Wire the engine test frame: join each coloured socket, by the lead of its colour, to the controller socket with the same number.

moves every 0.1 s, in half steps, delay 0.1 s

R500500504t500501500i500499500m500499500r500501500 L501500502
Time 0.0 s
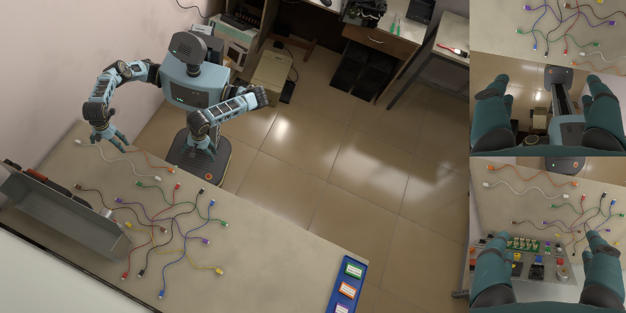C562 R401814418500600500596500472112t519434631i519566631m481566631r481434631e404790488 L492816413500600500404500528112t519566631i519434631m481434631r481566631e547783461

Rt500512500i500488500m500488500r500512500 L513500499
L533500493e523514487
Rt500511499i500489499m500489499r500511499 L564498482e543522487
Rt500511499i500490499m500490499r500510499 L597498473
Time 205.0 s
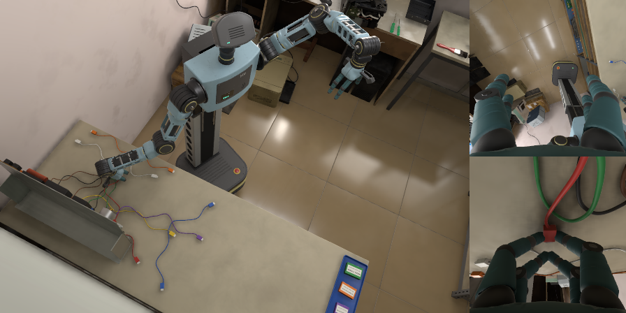C562 R389926433515594530411499545010t518490628i519516630m481505630r481496630e449854444 L638771472500600500423500436112t519566631i519434631m481434631r481566631e614745539

R500498500
R500490500
R500480500t500531479i500451457m500457454r500543452
R499468503t500526484i500456466m500461463r500540462
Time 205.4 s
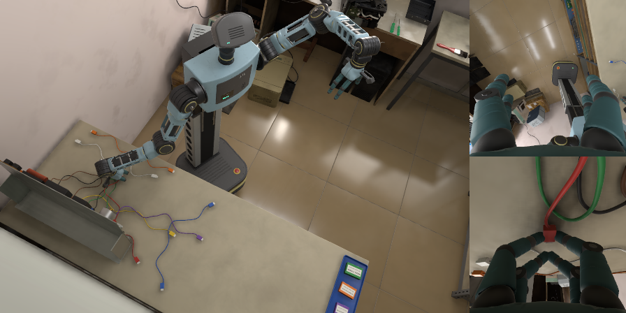C562 R389925433515594530410500545010t518489628i519516630m481505630r481496630e449855444 L638771472500600500423500436112t519566631i519434631m481434631r481566631e614745539

R499460503t500522488i500461474m500466472r500535471
R499462503t501517492i500468482m500472480r500529479
R501472502t501514494i500471485m500475483r500526482
hold
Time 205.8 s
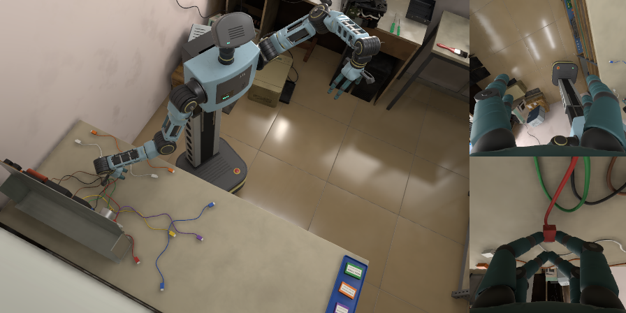C562 R389919433515594530410500544011t519489629i519516631m481506630r481496630e450855444 L638771472500600500423500436112t519566631i519434631m481434631r481566631e614745539

Rt500515493
R499498503
hold
hold
hold
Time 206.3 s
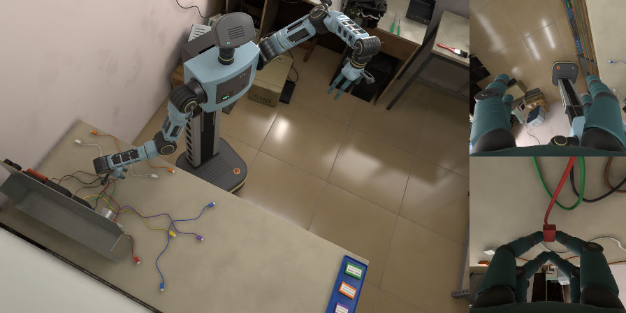C562 R389918433515594530410500545012t519488629i519516631m481506630r481496630e451855444 L638771472500600500423500436112t519566631i519434631m481434631r481566631e614745539

R492500507500490500500
R484500512500480500500
R471500521500464500500
R461498529500450500500
R454498533499440498500
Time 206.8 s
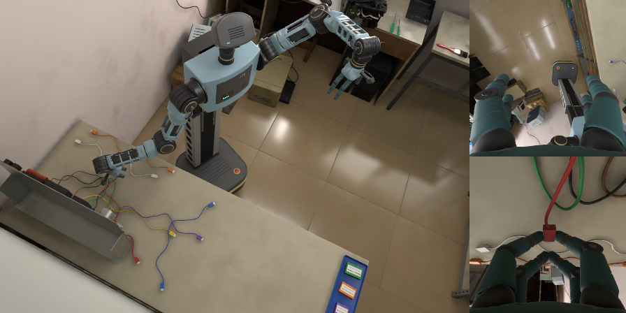C562 R386918435512594532407500536012t519488629i519516631m481506630r481496630e450855446 L638771472500600500423500436112t519566631i519434631m481434631r481566631e614745539

R451498535500436500500t500520490i500466480m500469478r500531477
R450500533500434500500t500523487i500461475m500465472r500535471
R449500531500432500500t500526484i500457469m500461466r500538465
R447502528500432500500t500529481i500454463m500458460r500541459
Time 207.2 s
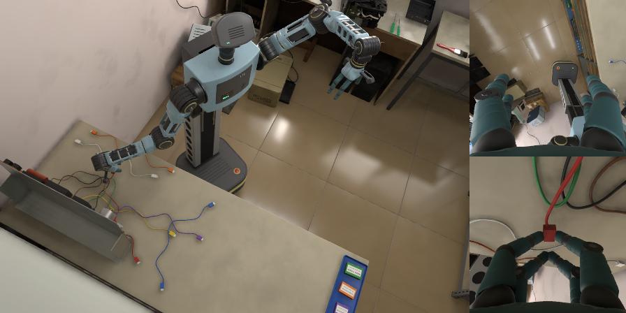C562 R378918440500594534400500500011t519489629i519516631m481506630r481496630e447855452 L638771472500600500423500436112t519566631i519434631m481434631r481566631e614745539

R448502525500432500500t500532478i500451457m500456454r500544452
R448504522498432501500t500533476i500450453m500455450r500544449
R448502518498432501500
R447504516498434501500
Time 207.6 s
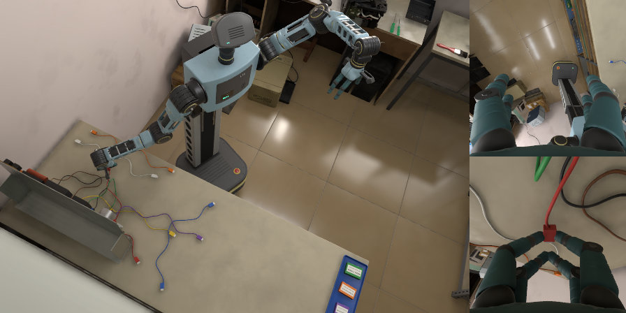C562 R369918444487594532408501461011t519489628i519516631m481505630r481496630e444855459 L638771472500600500423500436112t519566631i519434631m481434631r481566631e614745539

R450506512500434500500
R454516512500440500500
R462526510500448500500
R474534508498466501500
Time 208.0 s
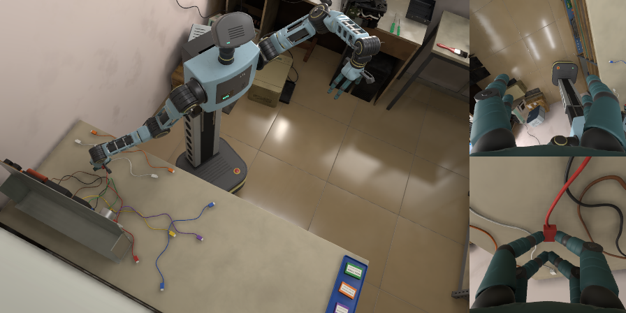C562 R360920446477594525429501429010t519489628i519516631m481505630r481496630e440853465 L638771472500600500423500436112t519566631i519434631m481434631r481566631e614745539

R486536503498482501500t499526484i500457468m500462465r500539464
R494526501t500509496i500483493m500484491r500516491
Rt500499500i500501500m500501500r500499500
Rt501497500i500503500m500503500r500497500
